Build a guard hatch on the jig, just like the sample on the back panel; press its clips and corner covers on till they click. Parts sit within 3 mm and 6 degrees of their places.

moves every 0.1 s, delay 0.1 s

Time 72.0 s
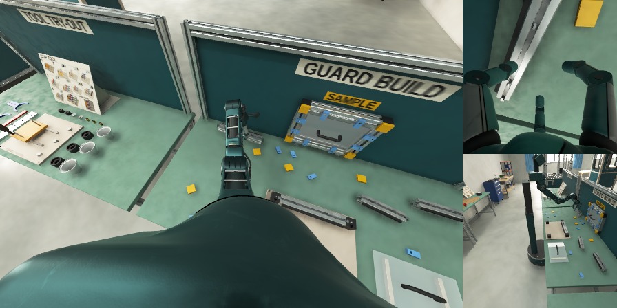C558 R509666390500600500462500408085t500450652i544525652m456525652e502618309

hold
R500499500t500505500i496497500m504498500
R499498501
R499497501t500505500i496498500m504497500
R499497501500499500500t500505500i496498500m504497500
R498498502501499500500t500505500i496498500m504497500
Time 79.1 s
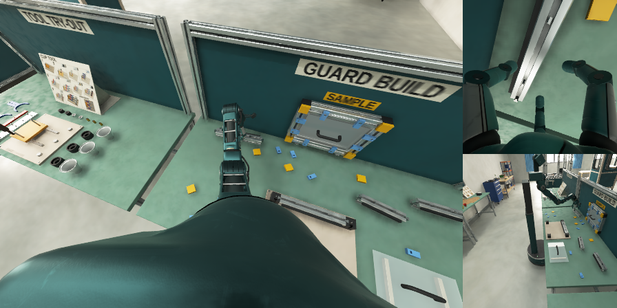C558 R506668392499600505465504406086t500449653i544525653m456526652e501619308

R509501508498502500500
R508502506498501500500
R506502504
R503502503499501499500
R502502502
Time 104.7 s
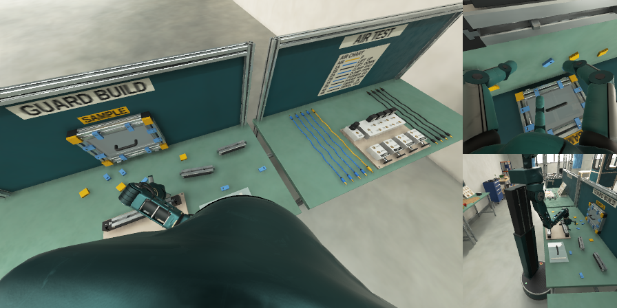C558 R404682317454576546423440522087t500449652i545526652m455526652e474640262

R514506544492545514500
R517505542492545514500
R519505541493545514500
R521505540494544514500
R522504539494544514500
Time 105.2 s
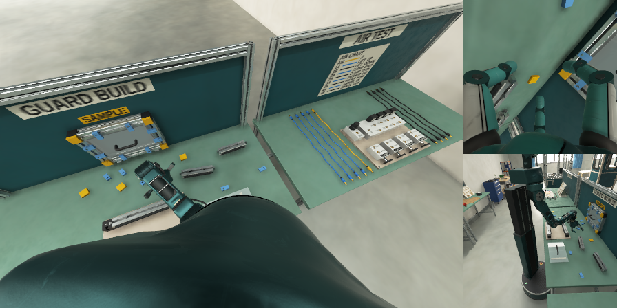C558 R414686340482575563483434573087t500449652i545526652m455526652e471636273

R524503538494544515500
R527503536494545515500
R530503534494544515500
R534502533494544515500
R540503530494544514500
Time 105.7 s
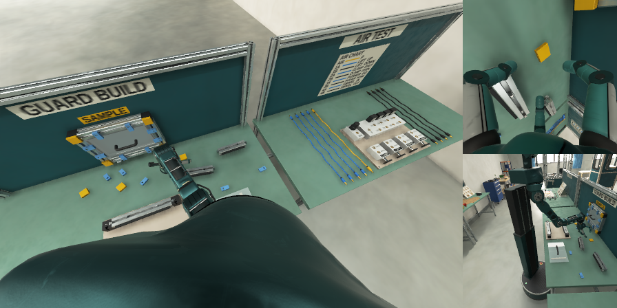C558 R430687359512582557560449561087t500449652i545526652m455526652e473631284

R545504527494545513500
R550504524493545512500
R554503522493545512500
R557503521494545512500
R558503520495545512500
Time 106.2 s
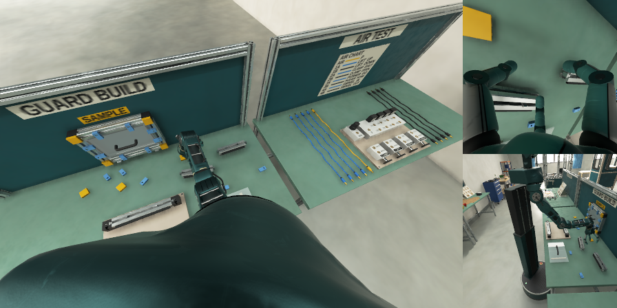C558 R458690372528592527596472496087t500449652i545526652m455526652e483628294

R558502518496545513500
R558501517496544514500
R557500518497544514500
R556499519499544515500
R550499516500538513500
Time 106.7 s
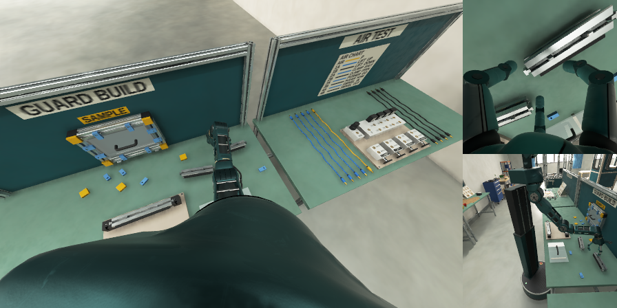C558 R488691381513599501566493425087t500449652i545526652m455526652e498625301

R539499512501529511500
R526501508501520507500
R516501505501512504500
R508501502501506502500
hold
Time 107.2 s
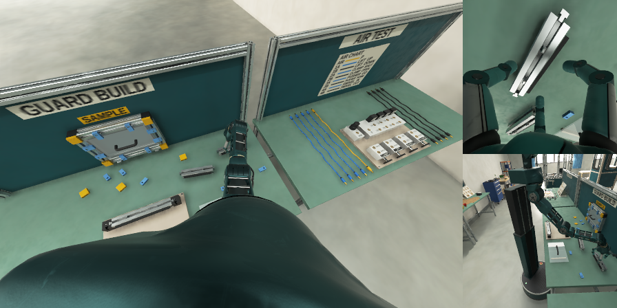C558 R501691385499600500537500407087t500449652i545526652m455526652e505623303

R500501500
hold
hold
R499511502
R499523503
R499524502
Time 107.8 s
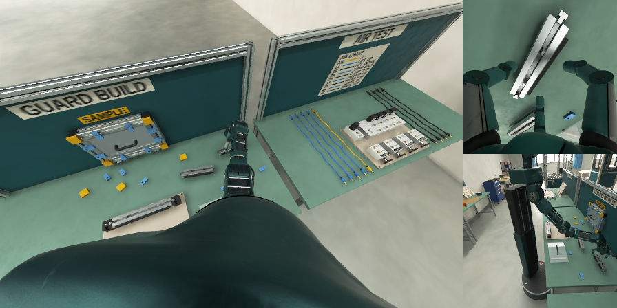C558 R501694386500600500537500407087t500449652i545526652m455526652e505621306

R500518501
R500510500
R500503499500500500500
hold
R500500500
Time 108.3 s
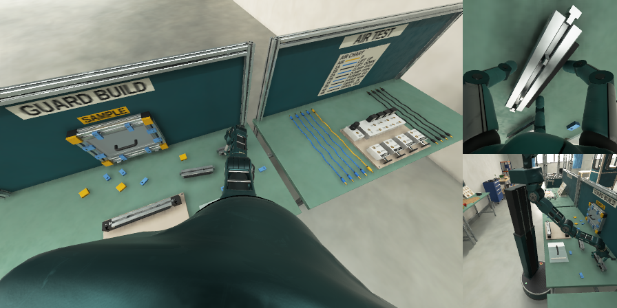C558 R501701386500600500537500407087t500449652i545526652m455526652e505618308

hold
hold
Rt500503500i497499500m503499500
Rt500508500i493496500m507496500
Rt500512500i489494500m511494500
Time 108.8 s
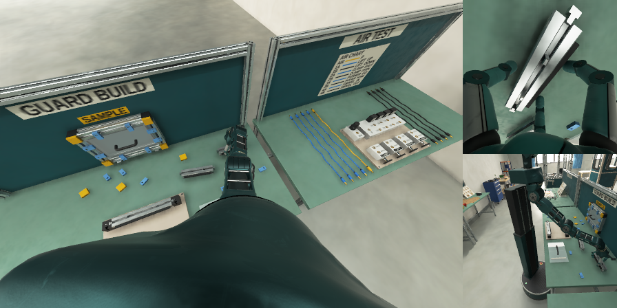C558 R501701386500600500537500407086t500449652i544526652m456526652e505618308

Rt500512500i490494500m510494500
Rt500507500i500500501m506496500
Rt500505499i494497499m506497499
Rt500511497i485491496m514492496
Rt500516495i479488493m520489494
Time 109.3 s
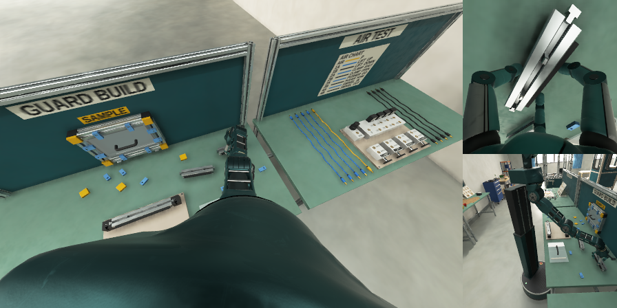C558 R501701386500600500537500407065t500458653i535520652m465520652e505618308

R500499500t500517495i483490494m517490495
R500495500t500523494i485491495m516490495
R499489499t500522494i489492496m512492496
R495478496500498500500i489492496m511492496
R489470490500496500500i490491496m510491496
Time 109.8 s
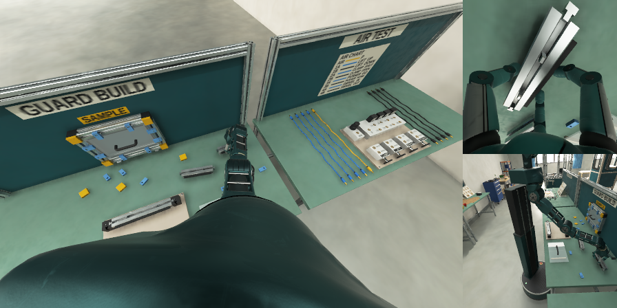C558 R500696385500600500538500408058t500456653i529517650m471517651e505622304

R478467478500493500500i490491497m510490496
R468469467500490500500i491490497m510490496
R459475458500486500500i491489496m509489496
R455482454500484500500i491489496m509489496
R452488451499484500500i492488496m509488496
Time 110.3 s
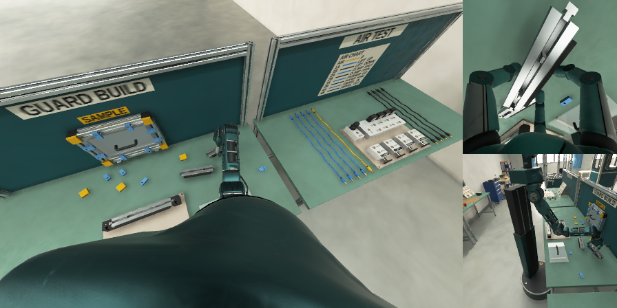C558 R483682367500600501556501417058t500456653i529517651m471517651e499635287

R451491451499484500500i492488496m508487496
R451494451499483500500i492487496m508487496
R451496451499483501500i493487496m507487496
R450498450499483501500i493487496m507487496
R450499450499483501500i494486496m507486496
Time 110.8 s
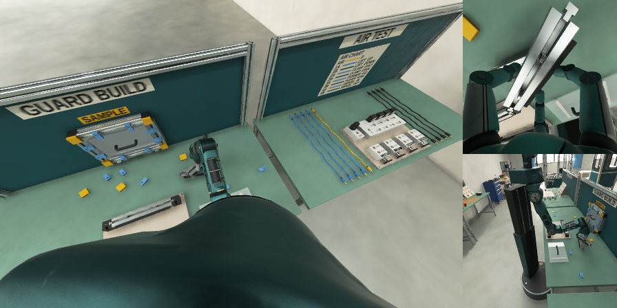C558 R457679341500600500578500438058t500456653i529517651m471517651e493642271

R451499450499483501500t500523494i494486496m506486496
R451499450500483501500i495486496m506486496
R450500451500484500500i495486497m505486497
R450500451499484500500i495486497m505486497
R451499451499483501500i495486497m505486497
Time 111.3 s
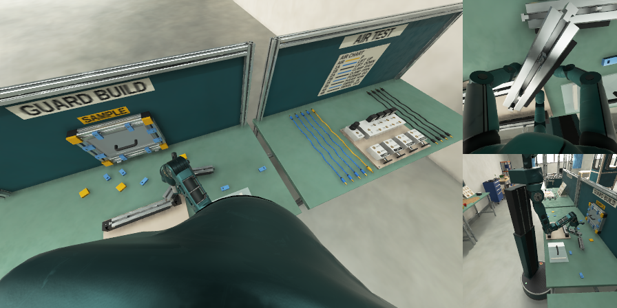C558 R434679317501600501592499462058t500456653i529517651m471517651e489644262

R451499451499483501500i495486497m505485497
R451499451500483501500i495486497m505485497
R451499450499484501500i495486497m505485497
R450499450499484501500i495486497m505485496
R450499451499483501500i495486497m505485496
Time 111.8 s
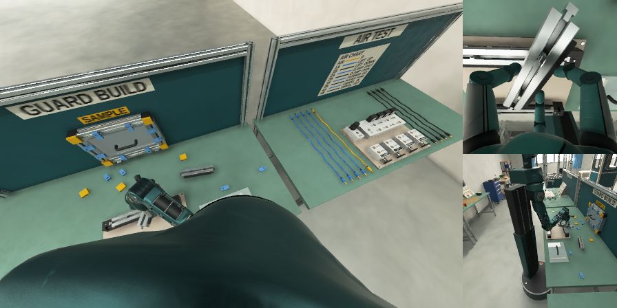C558 R405680288501600500600499495058t500456653i529517651m471517651e478642258

R450499451500483501500i495486497m505485496
R450499451500483501500i495486497m505486497
R450500451499483501500i495486497m505486497
R451502451499484502500i495486497m505486497
R455506455499485502500i495486497m505485497
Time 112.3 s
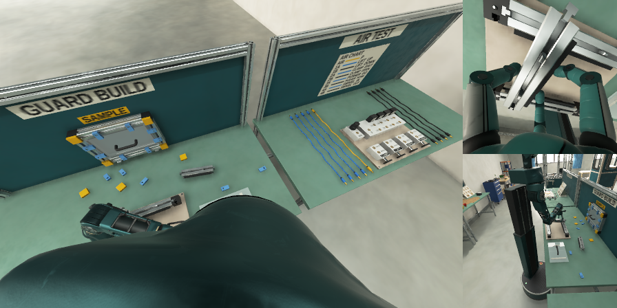C558 R379680262501600500597499525058t500456653i529517651m471517651e460634253

R462509461499487501500i495486497m505485497
R476511476500492501500i495486497m505485497
R490511491i495486497m505485497
R498507500i495486497m505485497
Ri495486497m505485497
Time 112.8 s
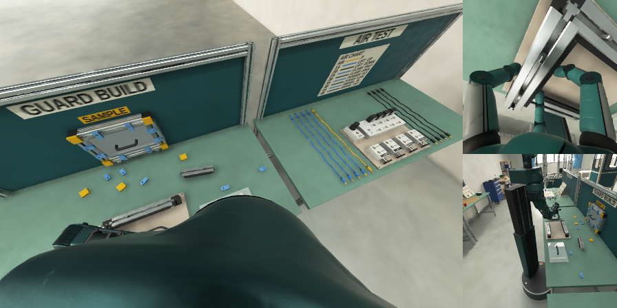C558 R368686251501600501593499537058t500456653i529517651m471517651e450628250

R501499501499500501500i495486497m505485497
Ri495486497m505485497
Ri495486497m505485497
Ri495486497m505485497
R499499501502500502500i495486497m505485496
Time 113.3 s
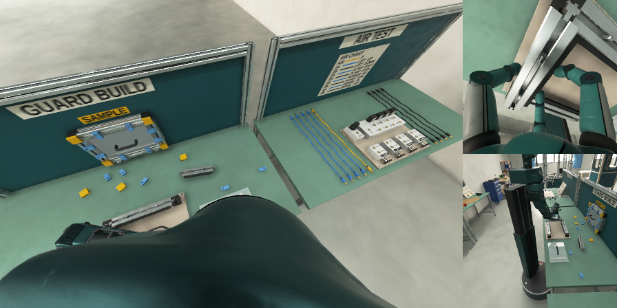C558 R368686251500600500593500537058t500456653i529517651m471517651e451629251

R499499501503500503500i495486497m505485496
R499499500502500503500i495486497m505485497
R499499500i495486497m505486497
R500502500i495486497m505486497
R501504500i495486497m505486497
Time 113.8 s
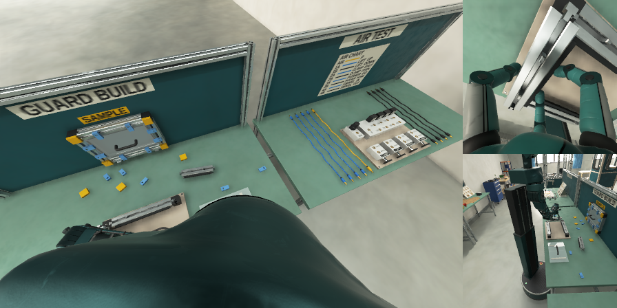C558 R367687251497600503593502537058t500456653i529517651m471517651e452630250

R501503499i495486497m505486497
R501501497i495486497m505486497
R501501498498500499500i495486497m505486497
R501502501496500498500i495486497m505486497
R500503502i495486497m505486497
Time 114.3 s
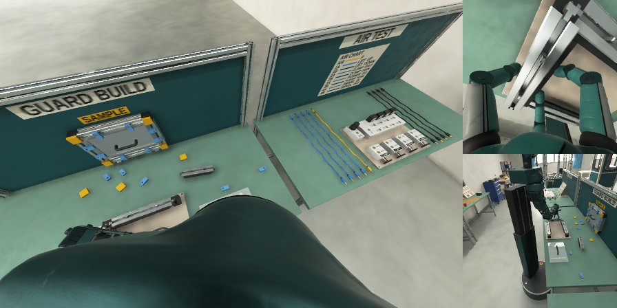C558 R368689251499600500593501537058t500456653i529517651m471517651e451629250

R499502501i495486497m505486497
Rt500522494i485491494m516491494
hold
hold
hold
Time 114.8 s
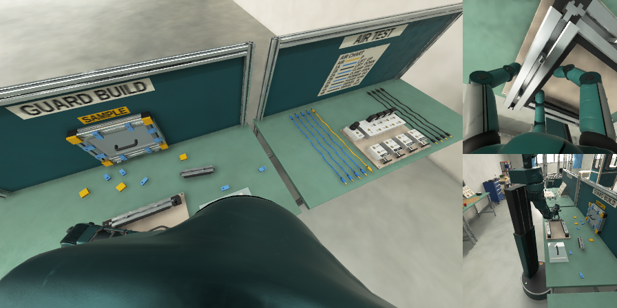C558 R368689251499600499593501537056t500456653i528516650m472516651e450628251

R501500501499500501500m513492495
hold
R501501500
R500501500
R500503500
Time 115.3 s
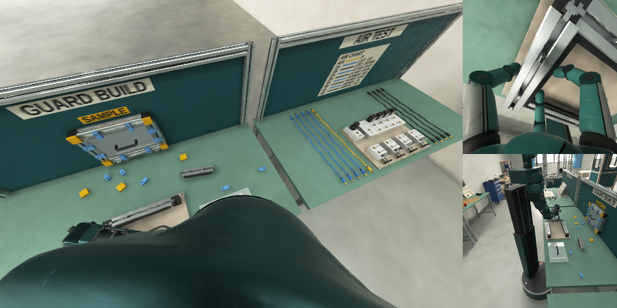C558 R368690251498600498593502537056t500455653i528516650m472516651e451629251

R500503500
R501504500
R500504500
hold
hold
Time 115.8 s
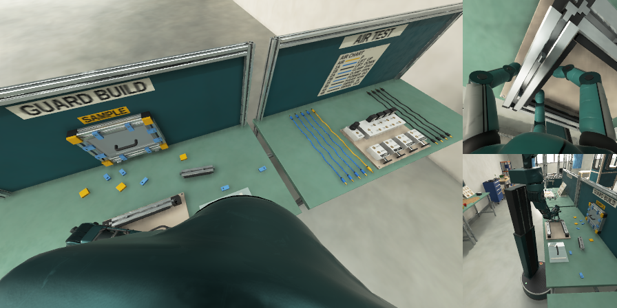C558 R368693251498600498593502537056t500455653i528516650m472516651e451629251

hold
R501499500
R501500500
R501504500
R500508500
R500509500
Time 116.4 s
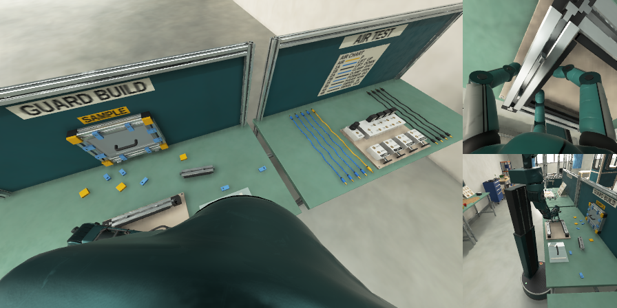C558 R368695251498600498593502537056t500455653i528516650m472516651e450628251

R500508500
R500506500
R500503500
hold
hold
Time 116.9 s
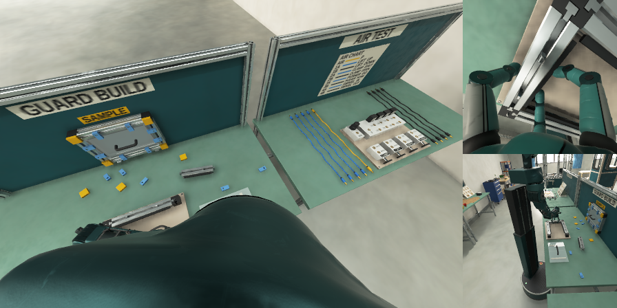C558 R368698251498600498593502537056t500455653i528516650m472516651e450628251

R500500500t500517496i490494496m511494496
R500499500t500506499i496498499m504498499
Rt500499500i501500500m499500500
R500498500t500499500i501501500m499501500
R500494500t500499500i502501500m498501500
R500489500t500499500i502501500m498501500
R504477504t500495499i507504500m493504500
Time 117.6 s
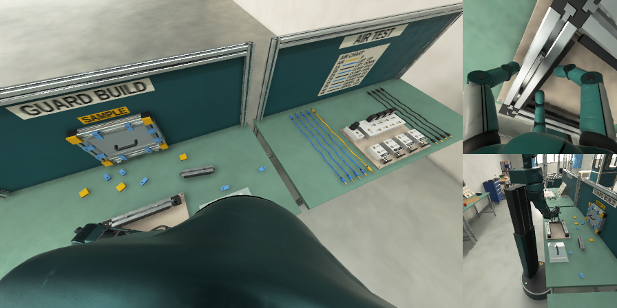C558 R368695251498600498593503537062t500452653i530518651m470518651e450629251

R511468511500499499500t500492500i513508501m486508501
R526474528500497499500t500495500m488507501
R540486543500495499500t500499500i508505501
R548495552500494499500t500503500
R549499554500494499500
